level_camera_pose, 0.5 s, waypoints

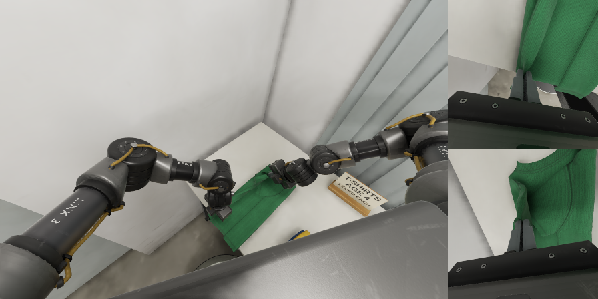R 212 681 384, -22 87 44, 57 48 -67, 2. L -30 732 242, -6 100 8, 64 10 -76, 4. Base. Head -15 52. Camera 778, 0 79 61, 100 0 0
R553670346478587544557548433002 L492683310494600508564510424004 B500500500 E500500

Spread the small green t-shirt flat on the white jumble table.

R558678341467576555550564441000 L494685309491599511564514425001
